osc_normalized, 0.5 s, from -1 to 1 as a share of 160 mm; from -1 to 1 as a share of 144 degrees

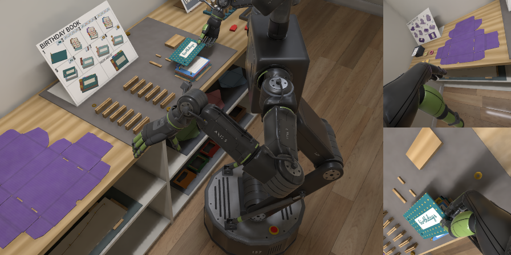R 283 -437 894, 50 80 -33, 5 -41 -91, 0, tips 17 41 124, 21 54 126, 4 50 125, -13 47 121, -28 49 109. L 400 389 1099, 0 0 -100, -100 0 0, 96, tips 15 12 123, 21 -106 124, 4 -106 125, -13 -107 122, -28 -104 102. Base. Camera 274 1145 1990, 2 -69 -73, -100 -2 -2

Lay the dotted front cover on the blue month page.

[-0.139, 0.224, -0.051, -0.015, -0.007, 0.009, 1.00, 0.000, 0.000, 0.000, 0.000, 0.000, 0.000, 0.000, 0.000, 0.000, 0.000, 0.000, 0.000, 0.000, 0.000, 0.000, -0.002, 0.003, 0.000, 0.000, 0.000, 0.000, -1.00, 0.000, 0.000, 0.000, 0.000, 0.000, 0.000, 0.000, 0.000, 0.000, 0.000, 0.000, 0.000, 0.000, 0.000, 0.000, 0.000, 0.000, 0.000]
